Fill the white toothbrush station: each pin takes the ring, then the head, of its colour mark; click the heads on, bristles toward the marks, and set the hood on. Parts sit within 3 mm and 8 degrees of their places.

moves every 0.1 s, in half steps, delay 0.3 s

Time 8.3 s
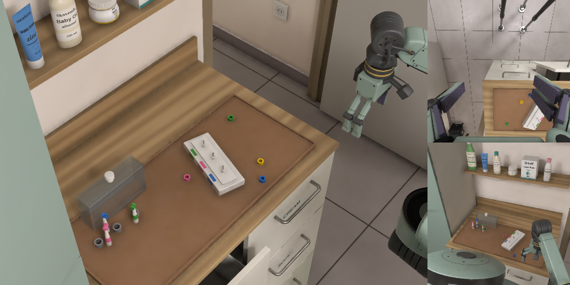C548 R588760503500600500435500424120e666740487

hold
B503503500
B511510500
B521519500
B531527500
B538532500
B540535500
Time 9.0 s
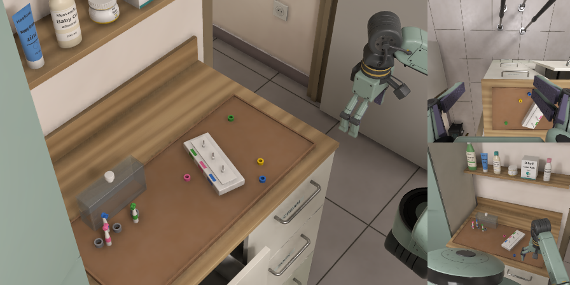C548 R584760503499600500434499424120e664740486

B540535500
B535531500
B528524500
B519516500
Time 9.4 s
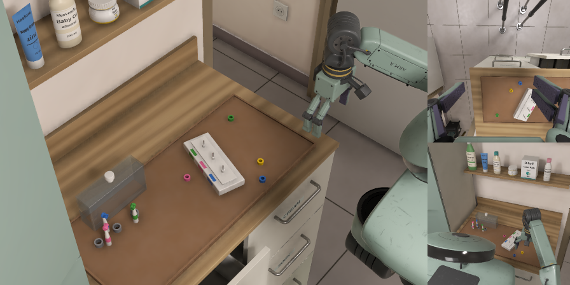C548 R562760503500600500435500424120e644740486

B509508500
hold
hold
hold
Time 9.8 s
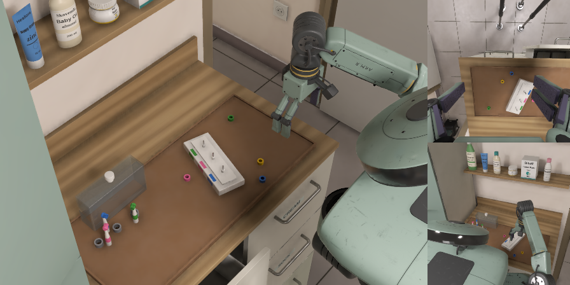C548 R547760503500600500435500424120e626740486

hold
hold
hold
R491502512500502500460
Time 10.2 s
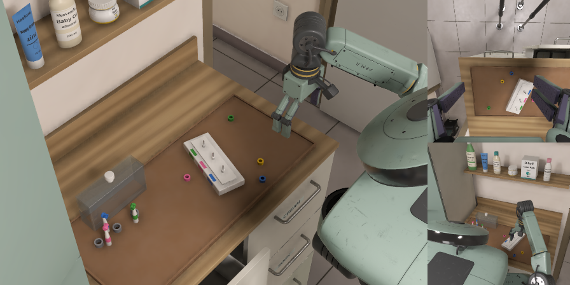C548 R548760503500600500434500424120e626740486

R480506527500504500460
R466512547500514500460
R453518562500526500460
R447522570502542500460e451496536
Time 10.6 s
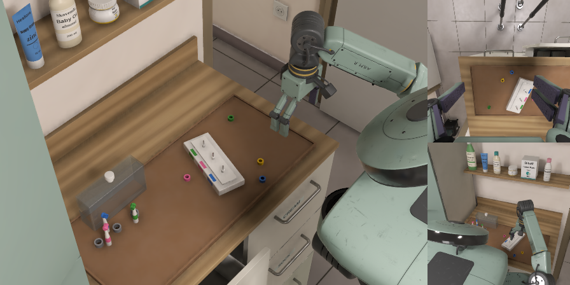C548 R546760505500600500434500425119e625740487

R444526575502554500460e446502540
R444528575502558500460
R445530573502558501460
R445534573502560501460
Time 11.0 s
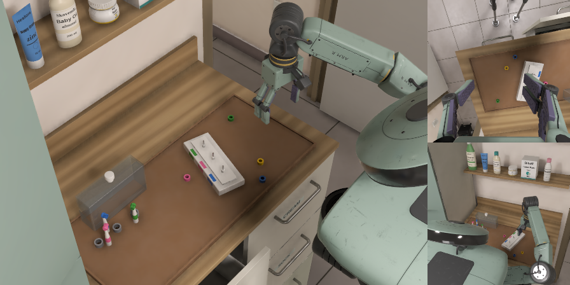C548 R536765519500600500417500444088e617739493

R447540572502560501463
R449546570502560501500
R452552565502560501500
R455560560502560500500
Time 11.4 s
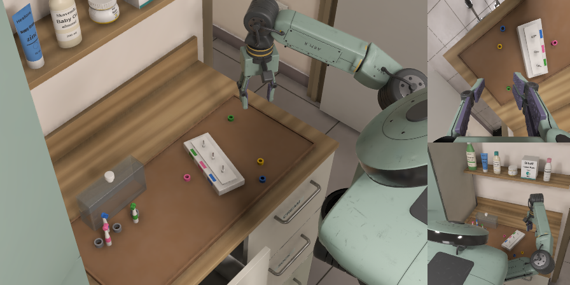C548 R524772535500600499401500484052e604738500

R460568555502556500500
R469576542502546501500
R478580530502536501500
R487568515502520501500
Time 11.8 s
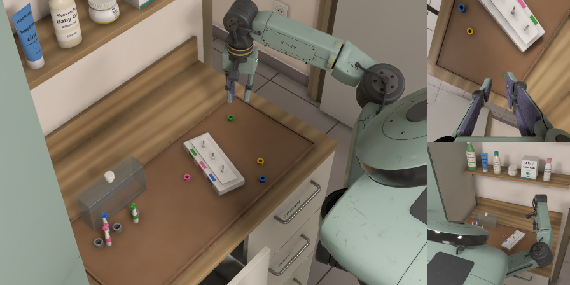C548 R513784548501600499404501529028e592740506

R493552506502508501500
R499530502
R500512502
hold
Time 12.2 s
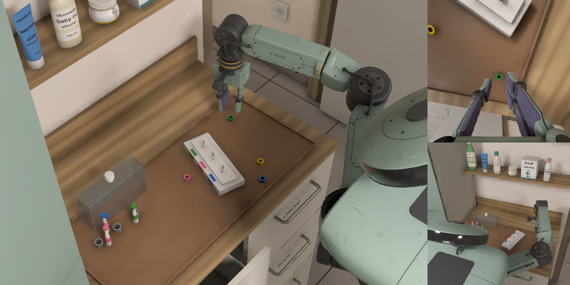C548 R509800554500600500413500549028e588747510

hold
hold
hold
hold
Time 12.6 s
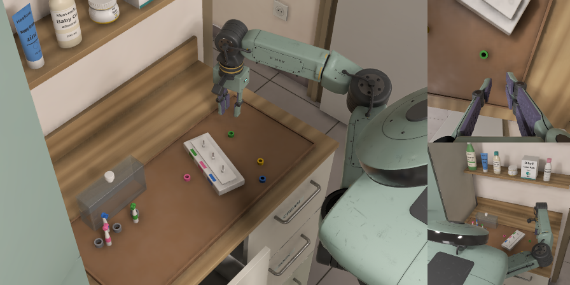C548 R509802554500600500413500549028e588748510

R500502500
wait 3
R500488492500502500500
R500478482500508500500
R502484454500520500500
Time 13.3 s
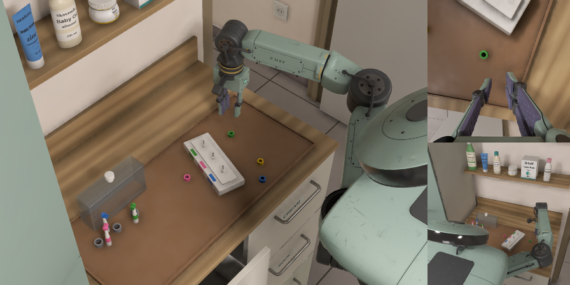C548 R509802554500600500413500549028e588748510

R502498432498532500500e528490489
R502520438498532500500e526512498
R500536455500526500500e521520501
R498540476498514500500
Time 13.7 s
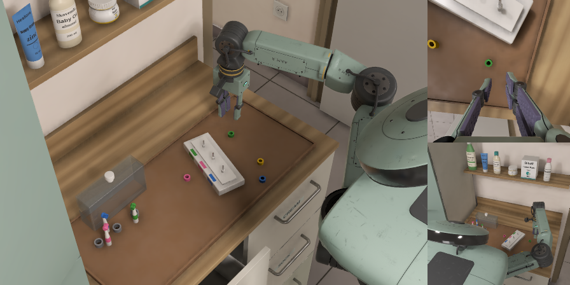C548 R509799545500600500421500561028e592745508

R500532492498506500482
R500520500
R500510500
R500504500
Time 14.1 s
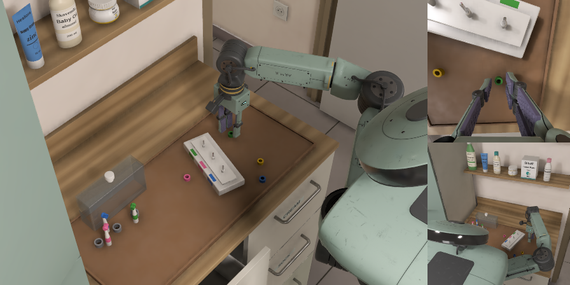C548 R509806538500600500429500570028e595748509

hold
hold
R500488500500500500494
R500470500
R492442494500506500500
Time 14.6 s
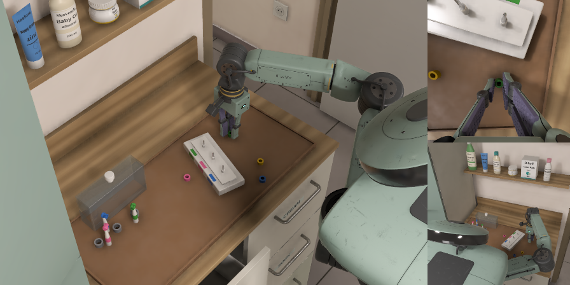C548 R509808538500600500429500571015e595750509

R482424484500514500500
R461428466500522498500
R442444448500526498500e452486507
R435470441500524500500e449500512
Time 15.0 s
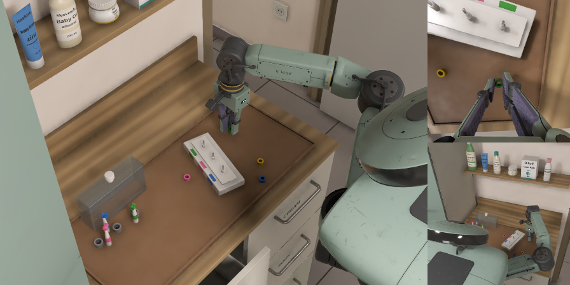C548 R509801538499600500430500572015e594746508

R438494445500520500500
R456512461500514500500
R474524475
R489522490
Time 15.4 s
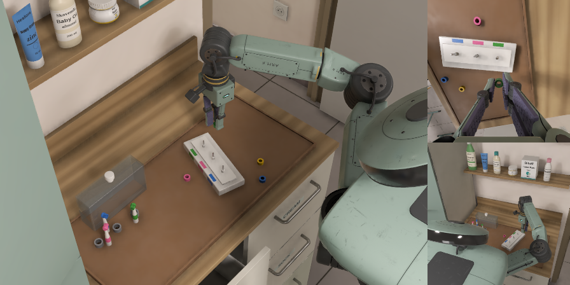C548 R496789527500600500446500584015e582741509

R498512499
hold
R500500500
hold
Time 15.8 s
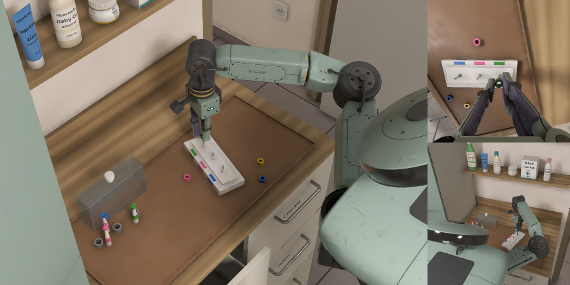C548 R491793522500600500449500586015e580742509

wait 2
R500512500
R500522500
R500526500
R500524500
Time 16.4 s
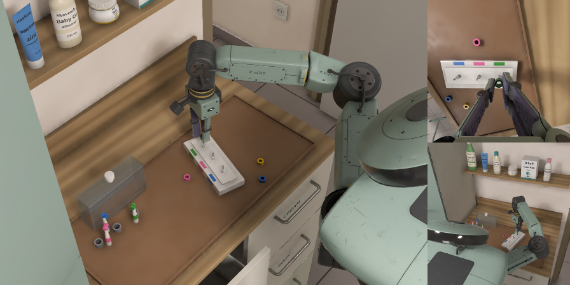C548 R491793522500600500449500586015e580742510

R500522500
R500518500
R500512500
R500508500500500500513
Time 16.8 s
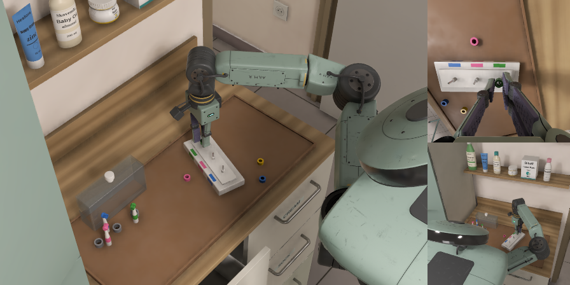C548 R491798522500600500449500586015e580744510

hold
hold
hold
hold
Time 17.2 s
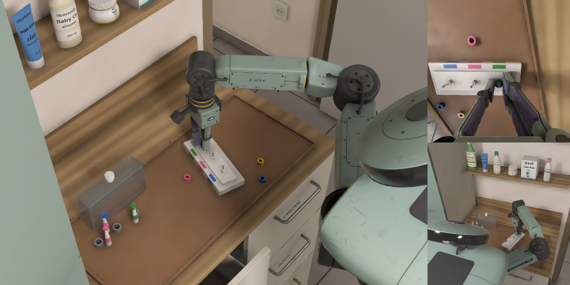C548 R491801522500600500449500586020e580745511

hold
R500484500
R500468498
R496456491500502500500
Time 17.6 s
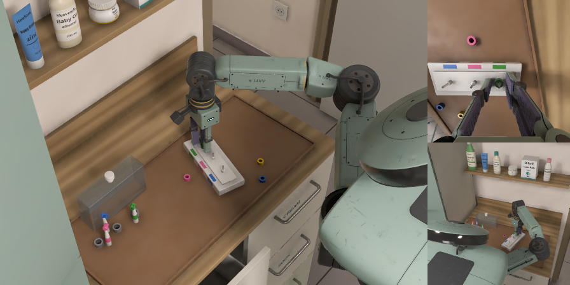C548 R491801522500600500449500586028e580745511

R489454478500506500500
R473472447500516500500e476502504
R460492417500526500500e465510508
R459520413500530500500e462500503
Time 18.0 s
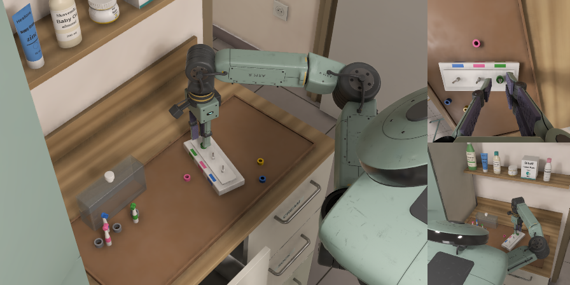C548 R490794520500600500450500587028e580743510

R466538426500528500500e465510506
R478548452500520500500e475538516
R490546482e489540515
R497532495498502500500
